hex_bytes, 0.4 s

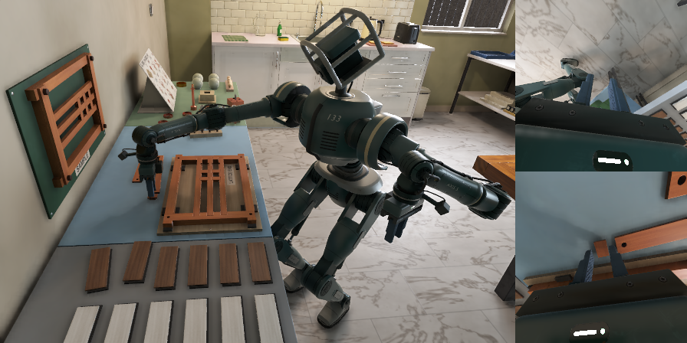R -343 678 998, 0 100 -1, -13 1 99, 29. L 389 581 690, 0 100 0, -81 0 -58, 28. Base. Camera 712, 2 50 86, 100 -5 0

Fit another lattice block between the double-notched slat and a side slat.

7FE80D81C800800800BC3800800800800800800BF7800800800
